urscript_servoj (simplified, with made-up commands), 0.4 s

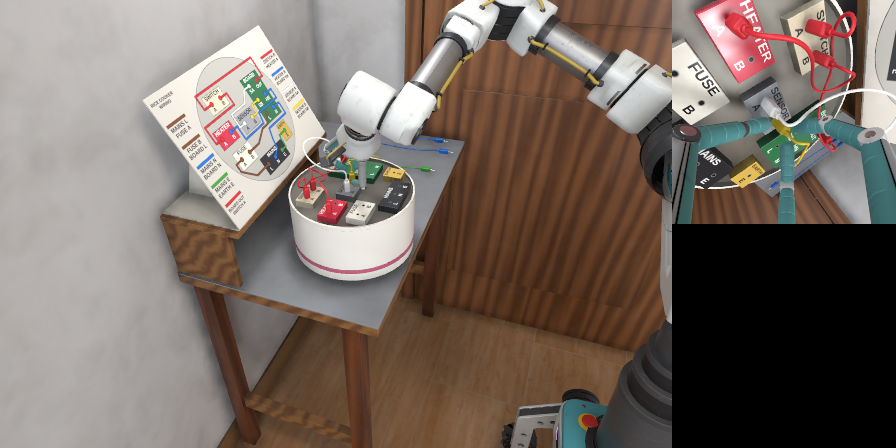R joints 129 22 -111 106 89 -101 137, 668 -145 944, 28 -51 -81, 42 -70 58, 24, tips 0 -23 200, 15 10 200, -11 10 198. Torso joints 198. Base. Camera 351 764 1553, 29 -73 -61, -94 -32 -7
servoj([2.2532, 0.3766, -1.9381, 1.8530, 1.5519, -1.7692, 2.3903])
rq_move(220)
set_thumb([0.000, -0.023, 0.200])
set_index([0.015, 0.010, 0.200])
set_middle([-0.011, 0.010, 0.198])
set_torso([0.198])
set_base([0.000, 0.000, 0.0000])

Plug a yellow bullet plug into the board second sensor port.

servoj([2.3198, 0.3543, -1.9349, 1.8296, 1.6150, -1.7728, 2.3522])
rq_move(218)
set_thumb([0.000, -0.019, 0.200])
set_index([0.016, 0.010, 0.199])
set_middle([-0.016, 0.010, 0.199])
set_torso([0.196])
set_base([0.000, 0.000, 0.0001])
